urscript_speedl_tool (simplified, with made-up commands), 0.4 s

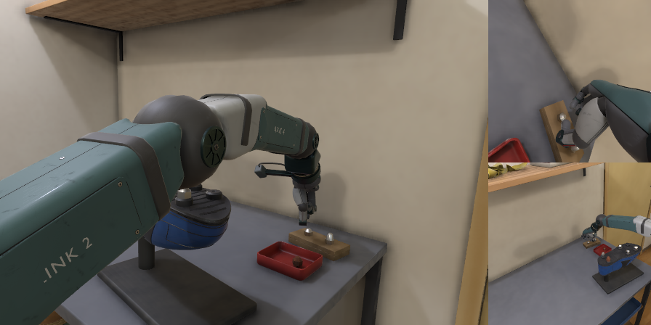R 157 275 769, 12 99 -4, 34 0 94, 16, tips 17 25 107, 17 68 108, 6 43 74. Base. Camera 328, 1 17 98, 100 -4 0

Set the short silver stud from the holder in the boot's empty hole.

speedl(in_tool([-0.004, 0.006, 0.018, -0.01, 0.03, 0.04]), a=5)
rq_move(213)
set_thumb([0.000, 0.000, 0.000])
set_index([0.000, 0.000, 0.000])
set_middle([0.000, 0.000, 0.000])
set_base([0.000, 0.000, 0.000])
